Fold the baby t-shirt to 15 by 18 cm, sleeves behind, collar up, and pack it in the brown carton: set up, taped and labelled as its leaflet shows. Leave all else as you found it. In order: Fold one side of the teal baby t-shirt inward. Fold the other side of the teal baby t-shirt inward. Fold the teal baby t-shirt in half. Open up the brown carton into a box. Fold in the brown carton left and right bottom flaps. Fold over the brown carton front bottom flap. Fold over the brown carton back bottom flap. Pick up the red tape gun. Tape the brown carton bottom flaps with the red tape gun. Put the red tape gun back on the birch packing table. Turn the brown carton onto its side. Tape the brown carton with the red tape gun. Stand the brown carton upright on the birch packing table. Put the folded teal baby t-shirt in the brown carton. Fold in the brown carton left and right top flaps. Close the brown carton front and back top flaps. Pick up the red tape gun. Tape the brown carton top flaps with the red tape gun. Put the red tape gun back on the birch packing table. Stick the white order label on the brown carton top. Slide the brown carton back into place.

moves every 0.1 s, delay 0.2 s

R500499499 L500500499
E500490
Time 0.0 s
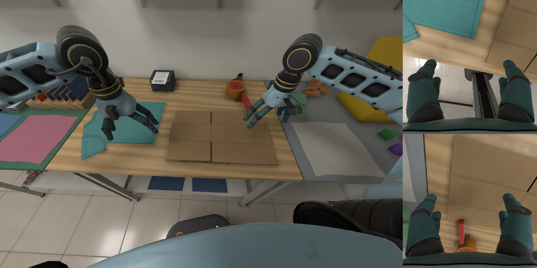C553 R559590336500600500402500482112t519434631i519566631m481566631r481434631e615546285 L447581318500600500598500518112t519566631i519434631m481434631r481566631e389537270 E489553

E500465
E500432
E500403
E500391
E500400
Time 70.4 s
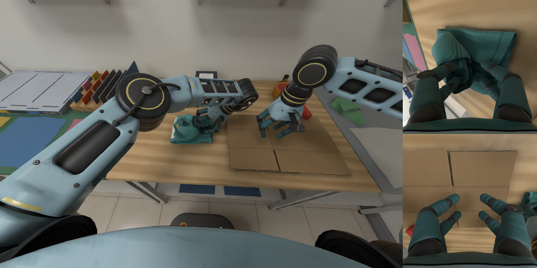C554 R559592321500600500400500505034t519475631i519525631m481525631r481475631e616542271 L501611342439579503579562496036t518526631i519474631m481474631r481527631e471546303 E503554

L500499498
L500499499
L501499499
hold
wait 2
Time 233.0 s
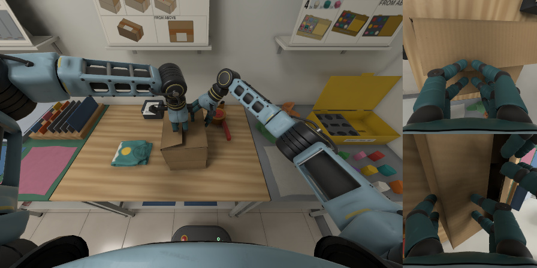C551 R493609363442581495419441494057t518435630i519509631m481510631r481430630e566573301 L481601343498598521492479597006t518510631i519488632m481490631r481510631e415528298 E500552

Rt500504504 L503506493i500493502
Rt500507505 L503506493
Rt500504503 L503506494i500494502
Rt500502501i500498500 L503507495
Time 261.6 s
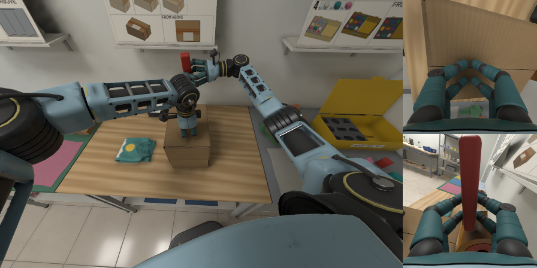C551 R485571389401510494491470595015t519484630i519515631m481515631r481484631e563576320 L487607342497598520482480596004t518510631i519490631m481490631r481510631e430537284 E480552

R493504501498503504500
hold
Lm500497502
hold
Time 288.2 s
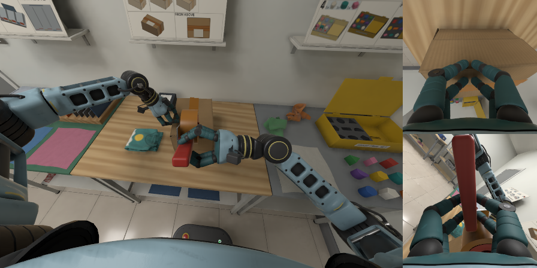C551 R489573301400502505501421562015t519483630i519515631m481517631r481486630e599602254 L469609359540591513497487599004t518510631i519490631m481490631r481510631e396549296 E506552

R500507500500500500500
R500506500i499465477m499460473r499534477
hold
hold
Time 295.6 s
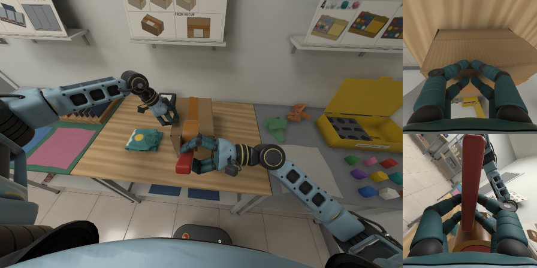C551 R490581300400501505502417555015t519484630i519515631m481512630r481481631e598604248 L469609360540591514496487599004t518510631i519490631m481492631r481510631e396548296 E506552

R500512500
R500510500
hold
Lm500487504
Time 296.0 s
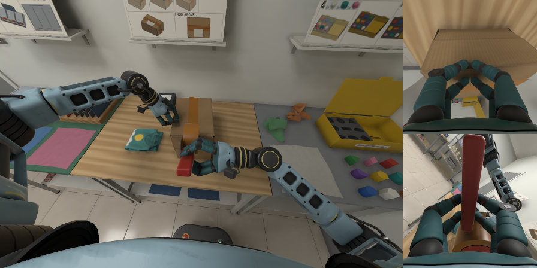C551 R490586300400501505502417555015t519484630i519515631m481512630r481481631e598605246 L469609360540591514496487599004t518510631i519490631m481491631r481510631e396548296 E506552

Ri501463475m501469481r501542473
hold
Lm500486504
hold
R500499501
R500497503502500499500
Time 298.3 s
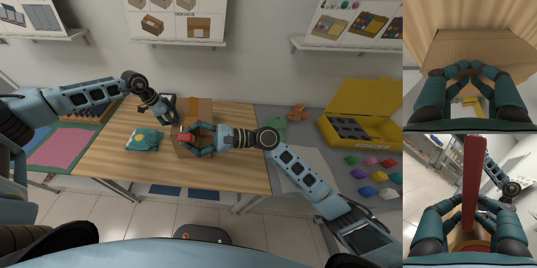C551 R490579312400503504501436577015t519484630i519515631m481512630r481481631e595603258 L469609360540591514496487599004t518510631i519490631m481490631r481510631e396548296 E506552

R500499506i501462475m501469482r501542472 Lm500484504
Rt499523489i501462475m501469482r501542472 L501504499
R500501503503500500500i501462474m501469481r501542472
R500501503i501462474m501469481r501542472 Lm500484504
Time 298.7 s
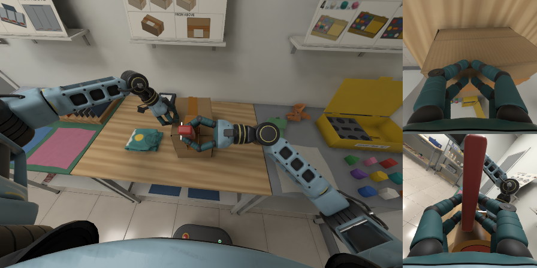C551 R490578315400503504502440580015t519484630i519515631m481512630r481481631e594602261 L469609360540591514496487599004t518510631i519490631m481490631r481510631e396549296 E506552

Ri501462474m501469481r501542472
R500501502i501462474m501469481r501542471 Lm500484504
R500500496502501500500i501462475m501470482r501542472
R499498488500501500500i501462475m501470482r501542472e508497495
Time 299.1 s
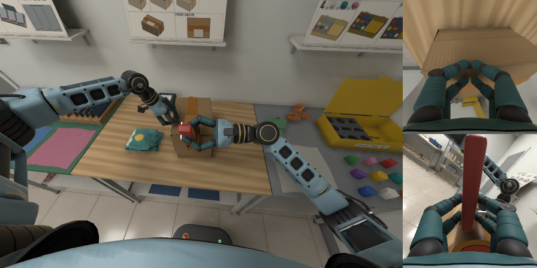C551 R490578315400503504501440580015t519484630i519515631m481512630r481481631e594602261 L469609360540591514496487599004t518510631i519490631m481490631r481510631e396549296 E506552

R500495478498500500500i501462474m501469481r501542472
R501492470496500500500i501463475m502468481r501542471
R504491471495499500500i501463475m502467480r501541472
R507490478495499499500i501463475m502467480r501541472 Lm500486504
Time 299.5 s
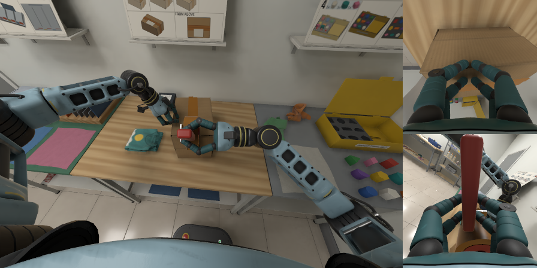C551 R490577311400503505502442582015t519484630i519515631m481513631r481482631e596601259 L469608360540591513496487599004t518510631i519490631m481488631r481510631e396548295 E506552

R513490487497498498500i501462474m502467479r501541472 Lm500486504
R518489492499498497500i501462475m502467479r501541472 Lm500486504
R525490495501498497500i501463475m502467480r501541472 Lm500487504
R530490495502497496500i501463475m502467479r501541472
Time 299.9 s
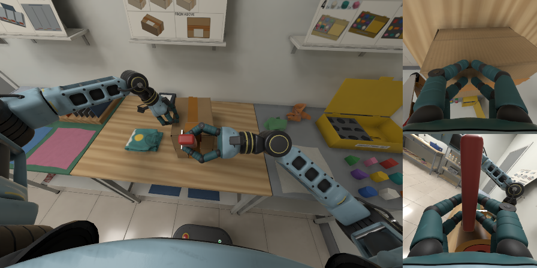C551 R492574304400505503500447585015t519484630i519515631m481514631r481482631e601599256 L469608360540591514496487599004t518510631i519490631m481489631r481510631e396548295 E506552

R535491496502498496500i501462474m502467479r501541472
R537491496502498496500i501462474m502467479r501541472
R535492496502498497500i501463474m502467479r501541472 Lm500487504
R530494496i501463475m502467479r501541472
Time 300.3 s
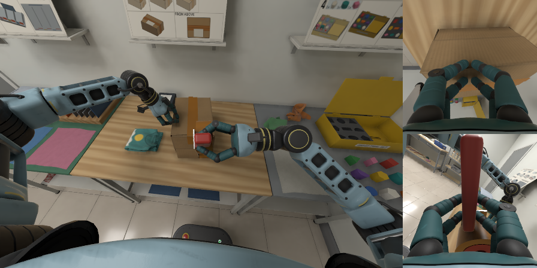C551 R502571303400509501496447585015t519484630i519515631m481514631r481482631e607595253 L469608359540591514496487599004t518510631i519490631m481489631r481510631e396548295 E506552

R519496497i501463475m502467479r501541472
R510498498501499499500i501463475m502467479r501541472 Lm500488504
Ri501463475m502467479r501540473
Ri501463475m502466479r501541473
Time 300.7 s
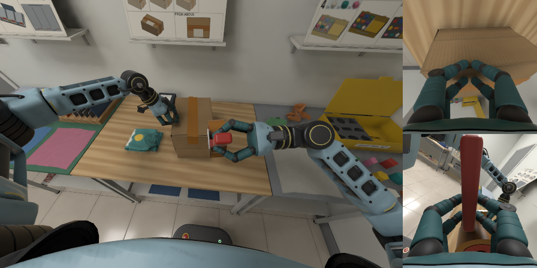C551 R511570302401511500494446584015t519484630i519515631m481514631r481482631e612591247 L469608360540591514496487599004t518510631i519490631m481489631r481510631e396548295 E506552

Ri501463475m502466479r501541472
Ri501463475m502466479r501541472
R502499499i501463475m502466479r501541472 L499501498t500508500i500492500m500479503r500508500
R507499498501499499500i501463475m502466479r501541473 L498496498501501500500m500477503
R512499497501499498500i501463475m502466479r501541473 L496489498502502499500m500476503
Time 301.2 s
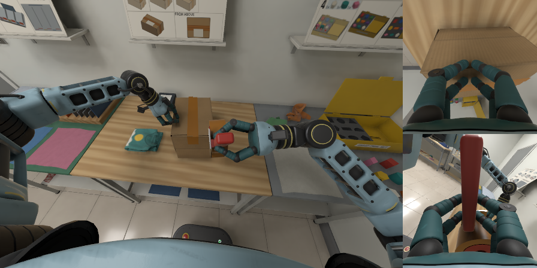C551 R511570302401512499493446584015t519484630i519515631m481514631r481482631e612591247 L469608359540591514496487599004t518510631i519490631m481489631r481510631e396548295 E506552

R517499497502499497500i502463475m502466479r501541472 L494483498503502498500m500480502
R519499496503498496500i502463475m502466479r501541472 L494479498504503498500m500489500
R522499497503498496500i502463475m502466479r501541473 L494477499505503497500m500508498
R524499498503498496500i502463475m502466479r501540473 L495481499506504496500m500514497
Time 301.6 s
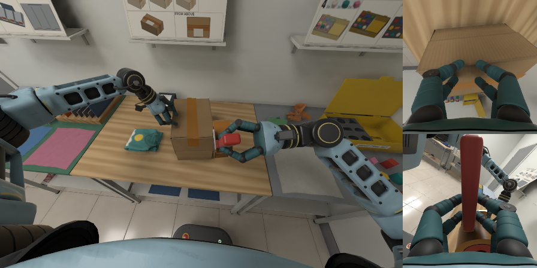C551 R515570301401514498491446584015t519484630i519515631m481514631r481482631e614589245 L468605359541590515498485599019t518518631i519483631m481467634r481518631e395548294 E506552

R526500499503498495500i502463475m502466479r501540473 L496486499507505495500m500514498
R528500500504497494500i502463475m502466479r501541472e510486494 L497490498509506493500m500509498
R529500501504497494500i502463475m502466479r501541472 L498492498511507492500m500505499
R530500503504496494500i502463475m502466479r501541472 L498492498512508491500
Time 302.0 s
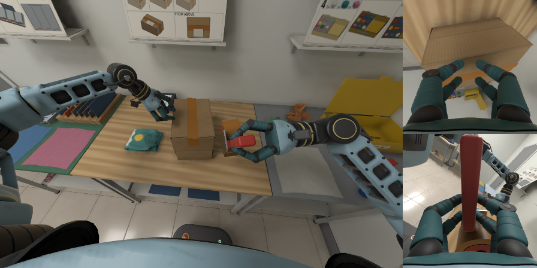C551 R523570301402519496486445582015t519484630i519515631m481514631r481482631e616586242 L466599359546587519501478598020t518518631i519482631m481479632r481518631e392547291 E506552

R531500505504496493500i502463474m502466478r501541472 L498492499513509491500m500501500
R530500506504496493500i502463474m502466478r502540472 L498493498513509490500
R529501508505496492500i502463474m502466478r502541472 L498493499513510490500
R525503508506496491500i502463475m502466479r502540473 L498493498513510490500
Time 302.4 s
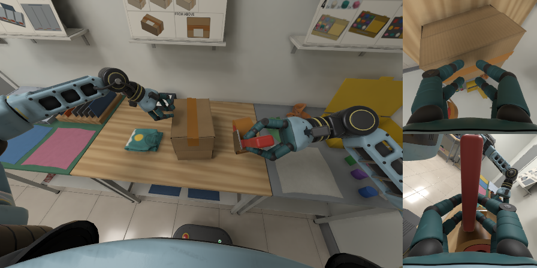C551 R533570302404526493479443580015t519484630i519515631m481514631r481482631e619582241 L466597359556579525508465593020t518518631i519482631m481482631r481518631e387549286 E506552

R520505507507494488500i502463474m502466478r502540472 L497493498514510490500
R515508508508493485500i502463475m502466478r502541472 L498494498514510489500
R513510511509492483500i502463475m502466478r502541472 L498495498514509489500
R512511514509492482500i502463474m502466478r502540472 L498495499513509489500
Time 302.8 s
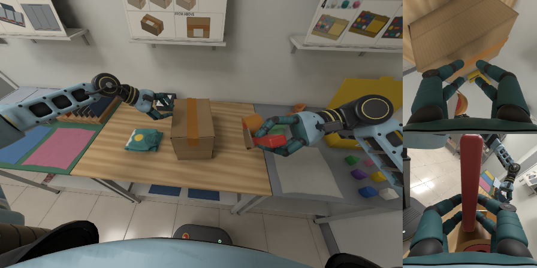C551 R541572305407536490469442575015t519484630i519515631m481514631r481482631e620579243 L465594359567568529513451586020t518518631i519482631m481482631r481518631e384552281 E506552

R513512517509492483500i502463475m502466478r502541472 L498495499513509489500
R513512520510492483500i502463475m502466478r502541472 L498495499514510489500
R514513522510491483500i502463475m502466478r502541472 L498496499514510490500
R514514524510491482500i502463474m502466478r502540472 L499496499514510490500
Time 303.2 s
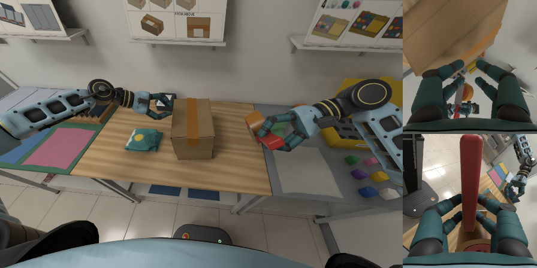C551 R546577309417554485451443566015t519484630i519515631m481514631r481482631e618578251 L465592359578555530514437576020t518518631i519482631m481482631r481518631e382554278 E506552

R515515525509492482500i502463475m502466478r502541472 L498496499514509490500
R516515525510492483500i502463475m502466478r502541472 L499496499514509489500
R517516525510492483500i502463475m502466478r502541472e490490524 L499497499514509489500
R518516525510492483500i502463475m502466478r502541472e494484520 L499497498514510489500
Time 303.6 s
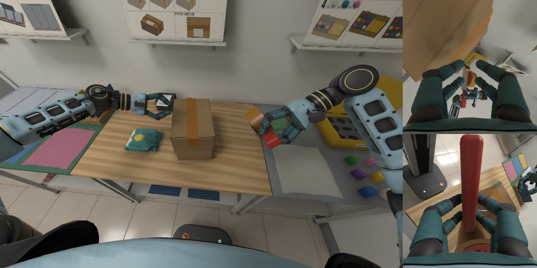C551 R551582317430570483435448555015t519484630i519515631m481514631r481482631e615577261 L465591359587541529514424564020t518518631i519482631m481482631r481518631e381558276 E506552

R520516525510492483500i502463475m502466478r502541472e496481518 L499497498514510489500
R522515525509492484500i502463475m502466478r502541472e498479515 L499497499514510489500
R523515525509493484500i502463475m502466478r502541472e496482515 L499498499514509490500
R524515526509493485500i502463475m502466478r502541472e494487514 L500498499514509490500
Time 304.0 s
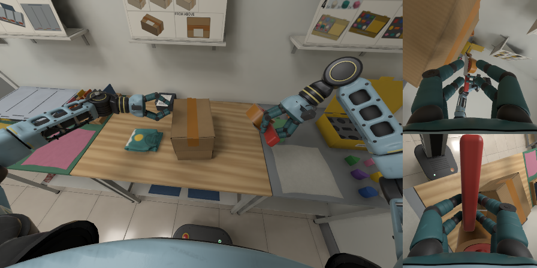C551 R557588326446583485421457544015t519484630i519515631m481514631r481483631e612573268 L465590359594526524511414550020t518518631i519482631m481482631r481518631e382562276 E506552

R525515527510493485500i502463475m502465478r502541472e492490515 L500499499514509490500
R525515527510493485500i502463474m502465477r502540472e491492515 L500498499514510489500
R526515528509493485500i502463474m502465477r502540472e490494514 L500499499514510489500
R526514528509493485500i502463474m502465477r502540472e490493514 L500499499513509490500
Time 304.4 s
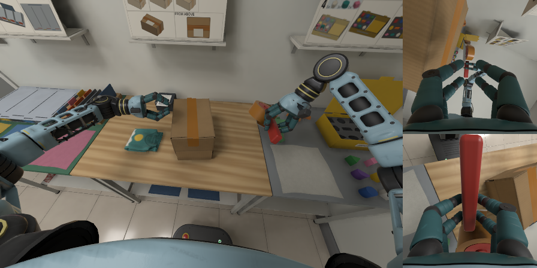C551 R565594335462592488412468534015t519484630i519515631m481514631r481483631e611568272 L465589359598512517505407535020t518518631i519482631m481482631r481518631e385566278 E506552

R526513528509493486500i502463474m502465477r502540472 L500499499513509490500
R525512527509494487500i502463475m502465477r502540472 L500499499512508491500
R524511525508494488500i502463475m502465477r502540472 L500499499511508491500
R522510524508495488500i502463475m502465477r502540473 L500499498510507492500
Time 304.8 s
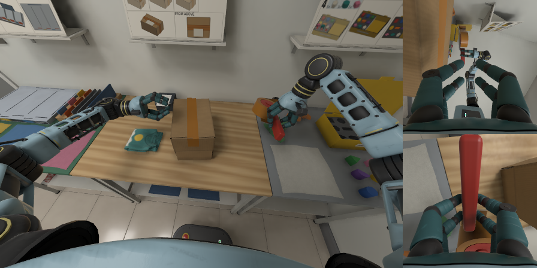C551 R574599344478597493405480524015t519484630i519515630m481514631r481483630e608566276 L465589359600498507497402521020t518518631i519482631m481482631r481518631e389571282 E506552

R520509522507495489500i502463475m502465477r502540473 L500500498509507493500
R519508520507496490500i502463475m502465477r502540473 L500500498509506494500
R517507518506496492500i502463475m502464477r502540473 L500500499508505494500
R516506516506496493500i502463475m502464477r502540473 L501499499507505495500
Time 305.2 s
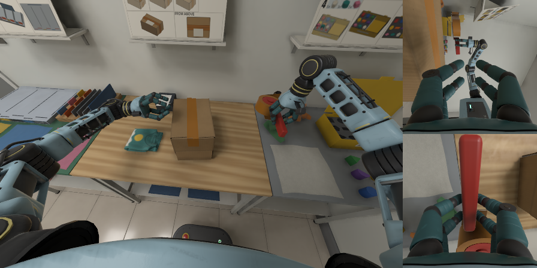C551 R582603353490600498402491517015t519484630i519515631m481514631r481483631e605564280 L464589359599489498490401511020t518518631i519482631m481482631r481518631e394575286 E506552

R513505514505496494500t499523490i502463475m502464477r502540473 L501499498506504495500
R510503511505497495500i502463475m502464476r502539473 L501499498505503497500
R506501506i502463475m502464476r502539473 L500499498503502498500
Ri502463475m502464476r502539473
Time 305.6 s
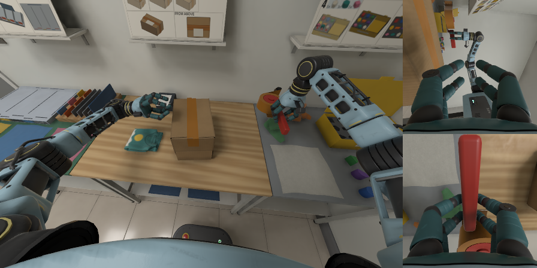C551 R587605358498600502401498513015t518484630i519515631m481515631r481483630e602563282 L465589359598484492484401503020t518518631i519482631m481482631r481518631e398577289 E506552

Ri502463475m502464476r502539473
Ri502463475m502463476r502539473
Ri502463475m502463476r502539473
Ri502463475m502463476r502539473
Ri502463475m502463476r502539473
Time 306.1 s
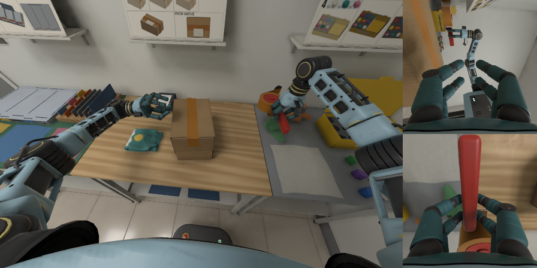C551 R588606359500600503401500512015t518484630i519515631m481515631r481484630e602563283 L465589359598483490483401502020t518518631i519482631m481482631r481518631e400578290 E506552

Ri502463475m502463476r502539473 L499499498
R499498498i502463475m502463476r501539473
Ri502463475m502463475r501539473
Ri501463475m502463475r501539473
Ri501463475m502463475r501539473
Ri501463475m501463475r501539473
Ri501463475m501463475r501539473
Ri501463475m501463475r501539473 B501501501
Ri501463475m501463475r501539473 B506507509
Ri501463475m501463475r501539473 B515519523
Ri501463475m501463475r501539473 L497500500 B524531538
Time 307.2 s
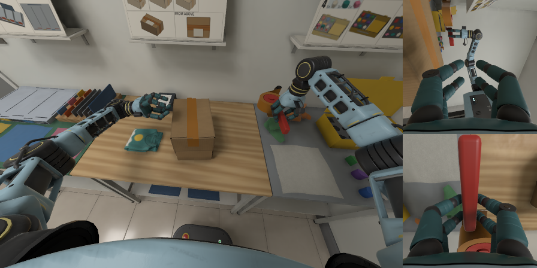C551 R588606359500600503401500512015t518484630i519515631m481515631r481483630e602563283 L464589359598483490483401502020t518518631i519482631m481482631r481518631e400578290 E506552

Ri501463475m501463475r501539473 B529537544
R492497503501500499500i501463475m501463475r501539473 B528535542
R499497498i501463475m501463475r501539473 B521526531
Ri501463475m501463475r501539473 B510512515
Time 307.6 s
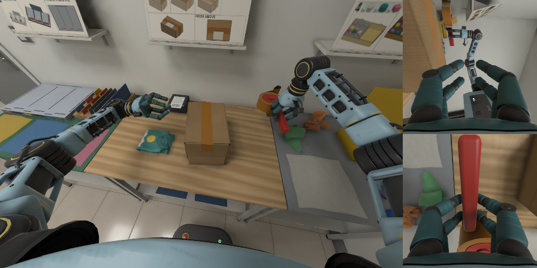C551 R587606360500600503401500512015t518484630i519515631m481515631r481484630e600563284 L463589359598483490483401502020t518518631i519482631m481482631r481518631e399578291 E506552

Ri501463475m501463475r501539474
Rt500522490i501463475m501462475r501539474
Ri501463475m501463475r501539474
Ri501463475m501463474r501539473
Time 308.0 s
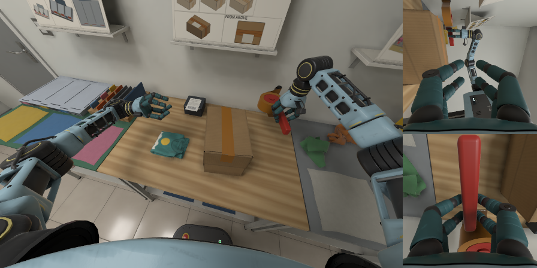C552 R589605358501600503401501512015t518484630i519515631m481515631r481484630e605563280 L466589357598483490483402502020t518518631i519482631m481482631r481518631e401577288 E506552

hold
hold
hold
hold
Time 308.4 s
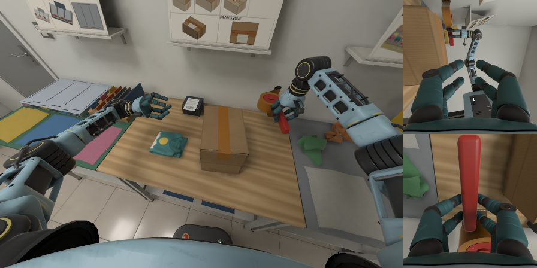C551 R588606360500600503401500512015t518484630i519515631m481515631r481484630e602563282 L464589359598483490483401502020t518518631i519482631m481482631r481518631e400578290 E506552

hold
hold
hold
hold
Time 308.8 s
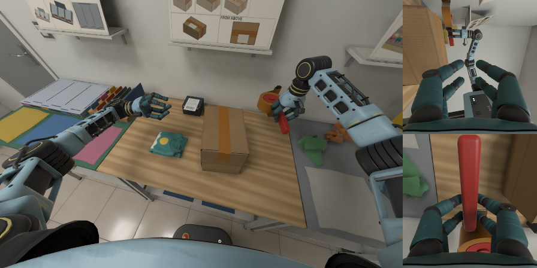C551 R588606359500600504401500512015t518484630i519515631m481515631r481484630e602563283 L464588359598483490483401502020t518518631i519482631m481482631r481518631e399578291 E506552

R500498498
R500501497e498503502 L500502497e503504502
R500508498e498510502 L500509498e503511502
R500517498e497518502 L500518498e503519502
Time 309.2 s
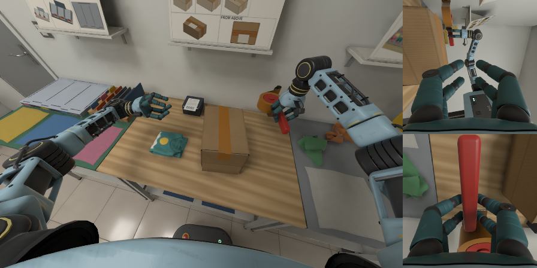C551 R588606359500600504401500512015t518484630i519515631m481515631r481484630e602563282 L464589359598483490483401502020t518518631i519482631m481482631r481518631e400578290 E506552

R500525499e498524502 L500527499e504525503
R500529499e498527501 L500530499e504528503
R499528499e498527502 L500529498e504528503
R500525498e498525502 L500525498e503527502
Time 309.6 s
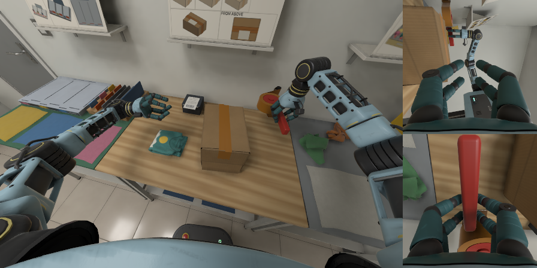C551 R588607359500600503401500512015t518484630i519515631m481515631r481484630e602564283 L464589359598483490483401502020t518518631i519482631m481482631r481518631e400578290 E506552

R499523498e498524502 L500524498e503526502
R500522498e499523502 L500523498e502525502
R500522498i501463475m501462473r501539474e498524502 L500524498e502526502
R500522498e498524502 L500524498e502525502
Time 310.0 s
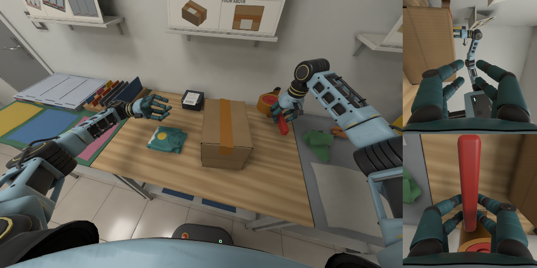C551 R588608359500600503401500512015t518484630i519515631m481515631r481484630e602564282 L464590359598483490483401502020t518518631i519482631m481482631r481518631e400579290 E506552

R500521498e498524502 L500523498e502524502
R499521498e498523502 L500522498e502524502
R500521499e498522502 L500522498e502524502
R500521499e498522502 L500522499e502524502
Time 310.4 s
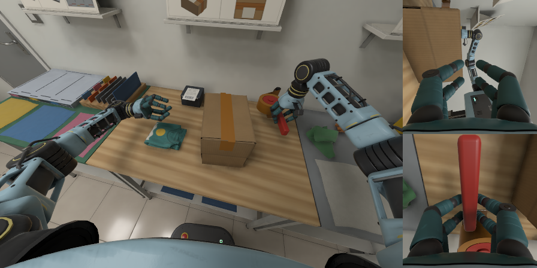C551 R588608359500600503401500512015t518484630i519515631m481515631r481484630e602564282 L464591359598483490483401502020t518518631i519482631m481482631r481518631e400579290 E506552

R500520499e498523502 L500521499e501524502
R500515498e498521502 L500516499e500522502
L500509498e500515501
Le500507501
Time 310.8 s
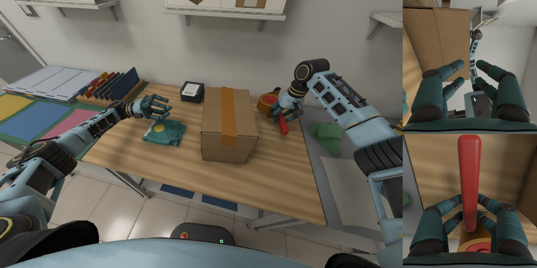C551 R588608359500600503401500512015t518484630i519515631m481515631r481484630e602564283 L464590359598483490483401502020t518518631i519482631m481482631r481518631e400579291 E506552

hold
hold
R500499499
hold
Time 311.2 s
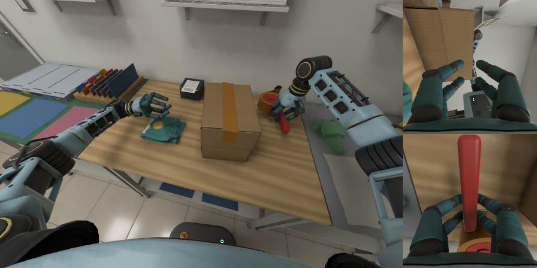C551 R588606359500600504401500512015t518484630i519515631m481515631r481484630e602563283 L464588359598483490483401502020t518518631i519482631m481482631r481518631e400578290 E506552

hold
E490498
E470494
E448490
